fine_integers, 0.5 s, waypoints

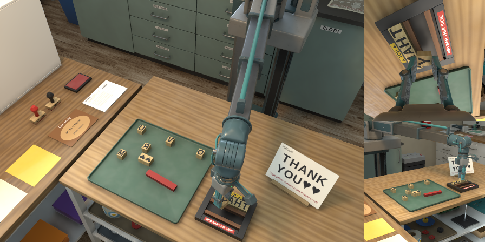R 962 194 75, 0 -1 -100, 95 -32 0, 29. Camera 1484 329 997, -60 -32 -73, -47 88 0
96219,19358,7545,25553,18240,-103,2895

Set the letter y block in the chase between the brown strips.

97303,25558,6246,22160,22237,-93,2212
